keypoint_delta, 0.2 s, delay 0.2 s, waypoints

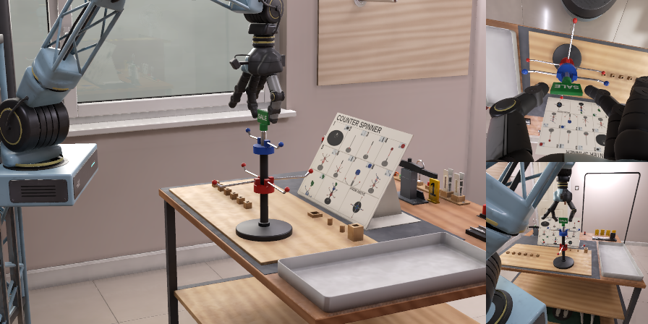R 53 352 2021, 0 100 0, -49 0 87, 68, tips 0 -47 176, 30 122 159, 0 44 178, -30 124 157. Base. Camera 702, 0 24 97, 100 1 0

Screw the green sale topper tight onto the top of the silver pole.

R501500499495500507504500494t500505500i500504497m500495500r500500500 B500500500
